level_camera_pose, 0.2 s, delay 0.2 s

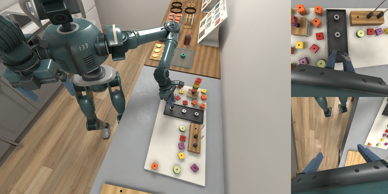R -306 367 275, 0 100 0, 98 0 18, 110. L 150 699 458, 37 90 -22, -52 0 -86, 22. Base. Camera 1659, -1 81 58, 100 1 0
R423592319500600500598500518110 L537675365537590478448500414022 B500500500

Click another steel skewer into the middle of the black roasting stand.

L531652367537590478448500415022
